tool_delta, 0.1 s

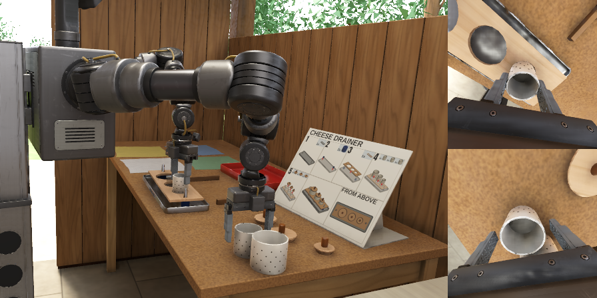R 85 407 966, 0 100 0, 93 0 36, 97. L -123 371 1323, 0 100 0, 73 0 -68, 52. Base. Camera 458, 1 19 98, 100 -6 0

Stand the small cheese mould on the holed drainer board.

R500500500 L500500503500500500495 B500500500
